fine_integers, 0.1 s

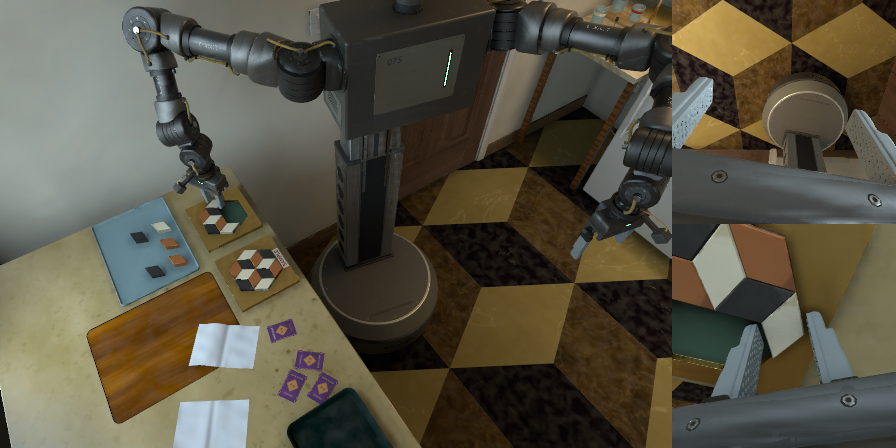R -36 -534 29, 0 1 -100, -75 -67 -1, 37. L 571 272 205, 0 0 -100, 0 -100 0, 110. Base. Camera 947 -482 1108, -57 19 -80, 34 94 -2
-3604,-53421,2921,-28602,12790,32,3748,57139,27213,20540,31416,4,-3,11000,0,0,0

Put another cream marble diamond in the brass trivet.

-3598,-53431,3008,-28602,12799,26,4447,57144,27205,20542,31415,2,-2,11000,18,-2,4
